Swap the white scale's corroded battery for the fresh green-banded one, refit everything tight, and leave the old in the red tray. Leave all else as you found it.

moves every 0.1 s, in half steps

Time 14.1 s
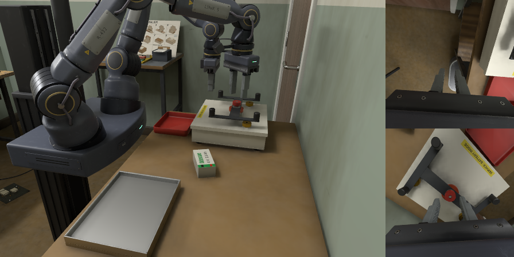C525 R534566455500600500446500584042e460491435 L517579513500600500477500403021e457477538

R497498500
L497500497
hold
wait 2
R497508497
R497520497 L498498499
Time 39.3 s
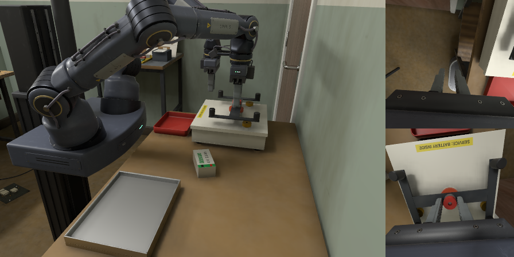C525 R534573454500600500526500597036e474508404 L517580513500600500477500403021e457477538

hold
hold
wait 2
R497500500500546500500
R497500500500592500500
R498498499500610500500
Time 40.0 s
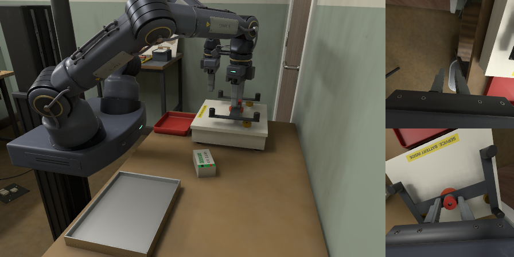C525 R534574454500600500557500582036e473506406 L517580512500600500477500403021e457477538

R498498499500612500500
R498498499501612498500e494490511
R497498500500612500500
R497498500500612500500
R498498499500612500500
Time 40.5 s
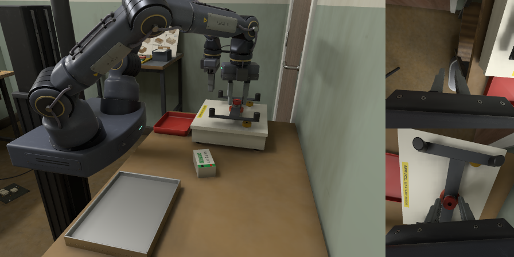C525 R534573455500600500600500493036e471502410 L517580512500600500477500403021e457477538

R498498499500612500500
R498498499500610500500
R497498500500612500500
R496500499500614500500
R498498499500610500500
